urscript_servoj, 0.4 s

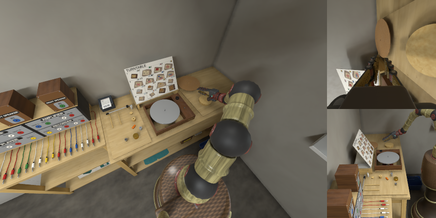R joints 57 30 48 65 94 58 -49, 625 -472 123, 90 17 -40, -39 -5 -92, 19. Torso joints 277. Base. Camera 44 154 900, 54 -24 -80, -41 -91 0
servoj([0.9861, 0.5297, 0.8458, 1.1298, 1.6330, 1.0140, -0.8528])
rq_move(219)
set_torso([0.277])
set_base([0.000, 0.000, 0.0000])

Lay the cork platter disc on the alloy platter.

servoj([0.9418, 0.6843, 0.8196, 0.9953, 1.7309, 0.9253, -0.8658])
set_base([0.000, 0.000, -0.0001])
